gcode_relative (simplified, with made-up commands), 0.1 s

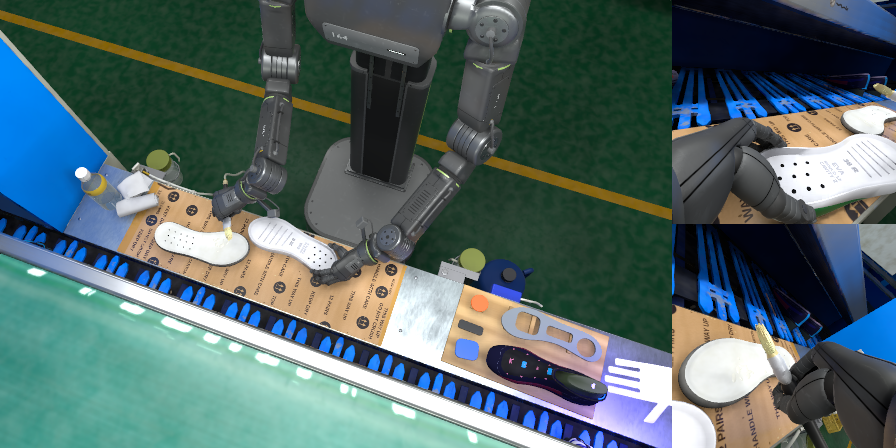R 440 -256 74, 2 -23 -97, 66 -72 19, 0, tips 11 37 102, 15 44 105, 3 40 104, -11 37 101, -24 43 91. L 449 3 26, -14 -75 -65, -98 18 -1, 68, tips 14 1 105, 18 -79 106, 4 -81 105, -10 -81 102, -23 -78 91. Base. Camera 781 188 1252, -33 -14 -93, -34 94 -2

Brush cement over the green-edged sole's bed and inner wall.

T1 G91 G1 X2.7 Y-8.4 Z-3.7 A1.9 B0.3 C-5.6 S0.0
T2 G91 G1 X0.0 Y0.0 Z0.0 A0.0 B0.0 C0.0 S53.3
T2 M100 (thumb) -0.1 2.3 0.1
T2 M100 (index) 0.2 -1.4 -0.6
T2 M100 (ring) -0.2 -1.7 0.3
